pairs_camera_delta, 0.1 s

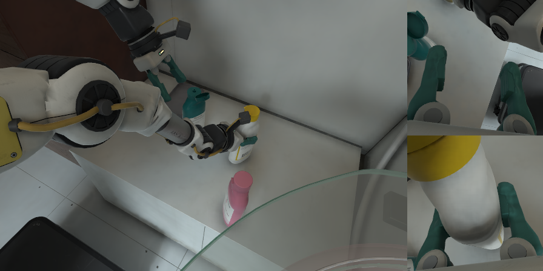R 119 -6 670, 70 -11 70, 59 65 -48, 44. L -69 -109 519, 43 70 56, -40 71 -58, 58. Camera 639, 4 -62 -78

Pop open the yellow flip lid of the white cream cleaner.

R: position x=+0 y=+0 z=+0 rotation rx=-0.2 ry=+0.2 rz=-0.2 grip=-10 | L: position x=+0 y=+0 z=+0
